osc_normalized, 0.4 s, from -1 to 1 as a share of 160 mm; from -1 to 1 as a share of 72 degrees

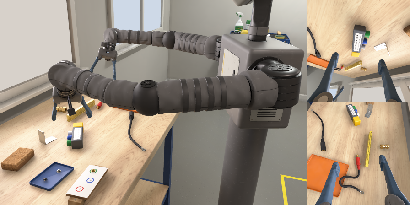R 640 -476 163, 21 55 -81, 98 -10 19, 124. L 708 -62 135, 9 -52 -85, 99 17 0, 124. Camera 429 963 619, -5 -92 -39, -100 4 2

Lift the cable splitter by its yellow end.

[0.000, 0.000, 0.000, 0.000, 0.000, 0.000, -1.00, 0.003, -0.012, -0.107, 0.000, 0.000, 0.000, -0.42]
